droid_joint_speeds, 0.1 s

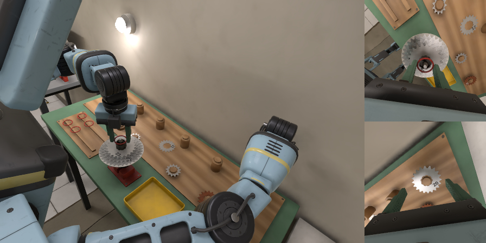R joints 108 32 -65 45 -109 99 -150, 661 -376 92, -1 1 -100, -34 -94 -1, 99. L joints 122 14 -81 108 98 -98 141, 391 -2 170, 1 0 -100, 71 -71 1, 41. Torso joints 414. Base. Camera 139 -455 652, 61 49 -62, 69 -72 10

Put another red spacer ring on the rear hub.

[0.00, -0.01, 0.00, 0.00, 0.00, 0.00, 0.01, 0.10, 0.02, -0.05, -0.08, 0.05, -0.09, -0.04, 0.08, 0.74, 0.000, 0.000, 0.000, 0.00]
